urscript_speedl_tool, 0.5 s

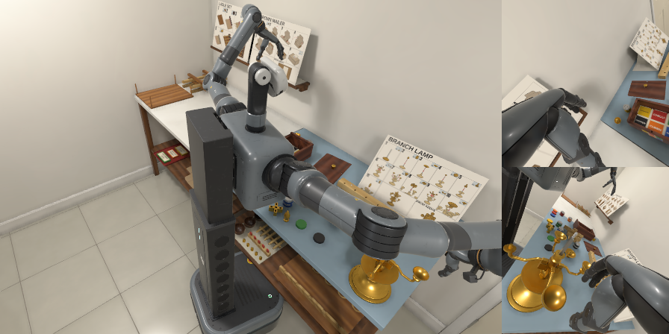R 588 734 482, 1 99 12, -25 -11 96, 59, tips 17 9 124, 27 85 125, 6 85 125, -13 40 66. L 118 470 1446, 1 100 0, -97 1 -24, 96, tips 17 13 122, 29 -106 123, 6 -107 125, -18 -107 121. Base. Camera 966, 3 63 77, 100 -5 0

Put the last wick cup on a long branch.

speedl(in_tool([-0.215, 0.097, 0.105, 0.11, -0.06, 0.92]), a=5) # right
rq_move(95) # right
set_thumb([0.000, 0.000, 0.000]) # right
set_index([0.000, 0.000, 0.000]) # right
set_middle([0.000, 0.000, 0.000]) # right
set_ring([0.000, 0.000, 0.000]) # right
speedl(in_tool([0.000, 0.000, 0.000, 0.00, 0.00, 0.00]), a=5) # left
rq_move(0) # left
set_thumb([0.000, 0.000, 0.000]) # left
set_index([0.000, 0.000, 0.000]) # left
set_middle([0.000, 0.000, 0.000]) # left
set_ring([0.000, 0.000, 0.000]) # left
set_base([0.000, 0.000, 0.000])
